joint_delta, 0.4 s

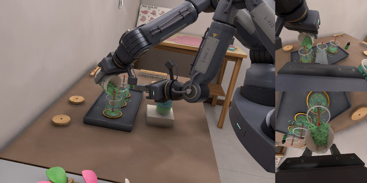R joints -32 69 -7 62 -61 59 -78, 661 -22 132, 51 -43 -75, 64 77 0, 51. L joints -45 66 -34 121 -8 -69 14, 533 -16 125, 83 -48 -27, -50 -87 -1, 0. Torso joints 555. Base. Camera 454 824 462, 9 -92 -39, -98 -14 12

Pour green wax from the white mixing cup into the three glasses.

R485503495515461509544496 L500500500502500498500500 B500500500
